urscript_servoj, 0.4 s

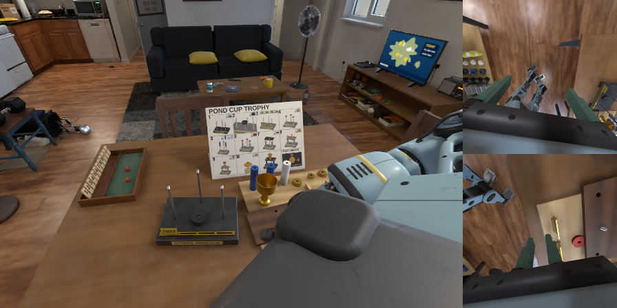R joints 68 92 -96 138 54 -65 -1, 207 -398 835, -4 -6 -100, 83 -56 0, 23. L joints 139 62 -87 130 -57 104 -68, 298 261 1200, 0 1 -100, 64 -77 -1, 110. Torso joints 479. Base. Head -46 37. Camera 122 -62 1415, 56 -57 -60, -72 -70 0
servoj([1.1907, 1.6072, -1.6810, 2.4111, 0.9486, -1.1347, -0.0112]) # right
rq_move(202) # right
servoj([2.4345, 1.0858, -1.5236, 2.2763, -0.9944, 1.8151, -1.1787]) # left
rq_move(0) # left
set_torso([0.479])
set_base([0.000, 0.000, 0.0000])
set_head([-0.8001, 0.6413])

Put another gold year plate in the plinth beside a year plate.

servoj([1.1991, 1.5859, -1.6613, 2.3375, 0.9964, -1.1211, -0.0793]) # right
set_base([0.000, 0.000, -0.0002])
